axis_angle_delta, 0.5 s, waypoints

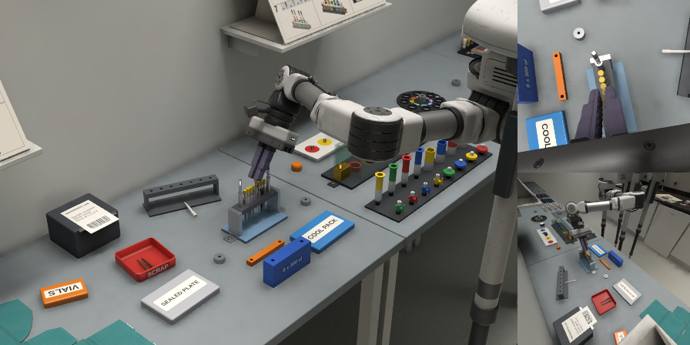R 632 321 134, 0 54 -84, 100 0 1, 6. Base. Camera -413 1424 1038, 59 -63 -51, -73 -68 0

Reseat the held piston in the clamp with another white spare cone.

position: 0.0 0.0 -1.3; gripper: 0.0
